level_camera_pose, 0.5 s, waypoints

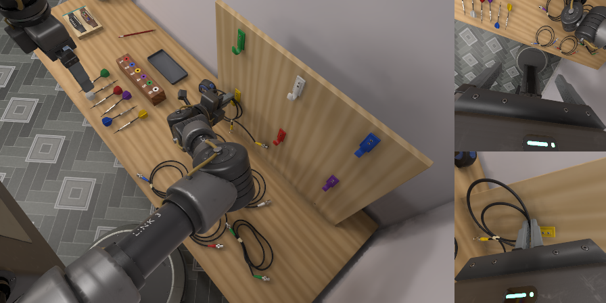R 10 735 556, 61 34 71, 22 -94 26, 5. L -308 426 392, 0 100 0, 73 0 -68, 110. Base. Camera 941, 0 90 44, 100 -1 0
R502684389561534571522406526005 L423607348500600500573500432110 B500500500

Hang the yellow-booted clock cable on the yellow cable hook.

R502684389561534571522406526022 L423606348
